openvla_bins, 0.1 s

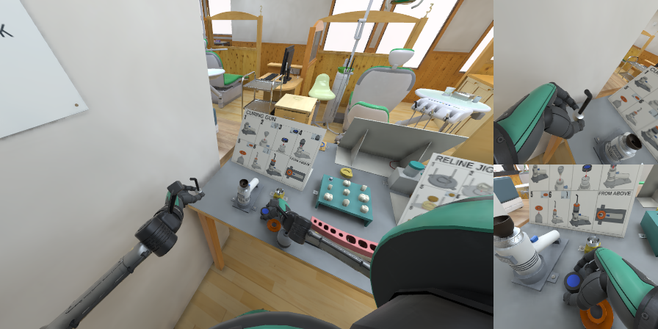R 81 194 691, -58 38 72, 46 -58 68, 32, tips 15 13 124, 15 76 125, 7 45 63, -10 42 56, -22 42 51. L -165 93 554, 50 1 87, 79 41 -46, 9, tips 15 -30 124, 15 -65 125, 7 -45 65, -10 -42 58, -22 -41 53. Base. Head -20 40. Camera 612, 0 -76 -65

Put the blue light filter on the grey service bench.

128 126 126 128 128 128 98 128 126 128 128 130 128 128 128 131 128 128 130 128 127 130 128 128 128 128 128 128 0 128 128 128 128 128 128 128 128 128 128 128 128 128 128 128 128 128 128 128 128
